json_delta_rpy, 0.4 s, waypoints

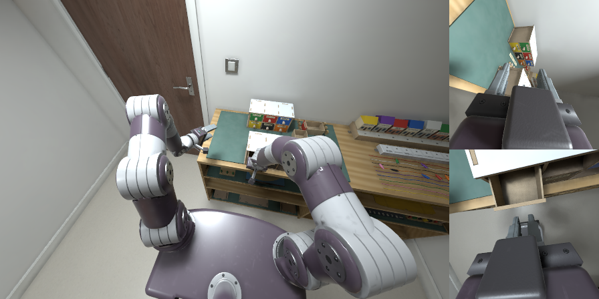R 430 -61 131, 35 -1 -94, 0 -100 1, 18. L 539 195 243, 83 -46 -31, 14 -37 92, 60. Base. Camera 14 16 829, 58 12 -81, 20 -98 0

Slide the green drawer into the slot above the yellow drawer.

{"right": {"position": {"x": 41.2, "y": -0.3, "z": -0.7}}, "left": {"position": {"x": 0.8, "y": 0.1, "z": -0.4}}, "base": {"forward": 0.0, "left": -0.1, "turn_left": 0.0}}
